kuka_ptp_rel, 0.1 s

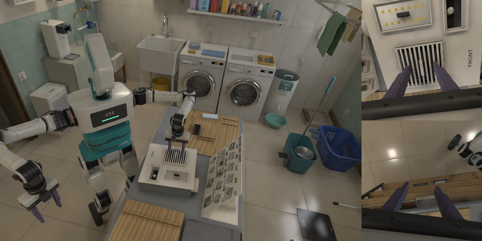R joints 130 65 -123 93 -74 93 0, 451 -411 188, 0 0 -100, -41 91 0, 71. L joints 93 57 -84 110 -85 98 10, 428 262 131, 0 0 -100, -69 -72 0, 63. Torso joints 362. Base. Camera 1150 -323 1105, -61 51 -61, 60 80 7

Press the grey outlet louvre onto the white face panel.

L: PTP_REL {A1 0.59, A2 0.68, A3 0.49, A4 0.18, A5 0.65, A6 0.82, A7 -0.38}
